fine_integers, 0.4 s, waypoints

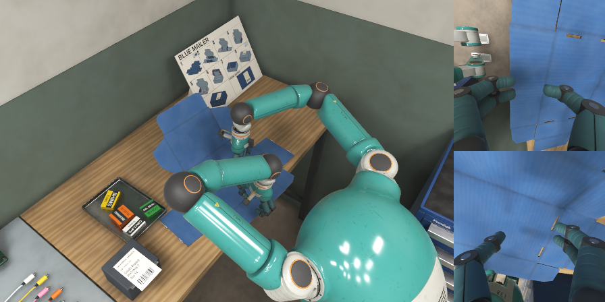R 500 -68 54, 1 0 -100, 33 -94 0, 80, tips 0 -49 145, 12 48 147, -12 48 146. L 361 29 34, 22 -1 -98, 98 1 22, 40, tips 0 29 129, 12 -28 130, -12 -28 131. Base. Camera -80 635 1053, 47 -52 -72, -74 -67 0
50029,-6757,5350,30943,5234,119,7965,0,-4884,14545,1152,4801,14683,-1151,4781,14647,36136,2866,3404,20913,21057,2250,4000,0,2916,12941,1151,-2800,13043,-1151,-2788,13056,0,0,0

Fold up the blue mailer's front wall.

50851,-5442,3979,30979,5193,106,7963,0,-4894,14540,1152,4807,14688,-1151,4819,14673,34728,3010,2861,21440,20680,2341,4072,0,2951,12921,1151,-2756,13080,-1152,-2817,13067,3,2,0
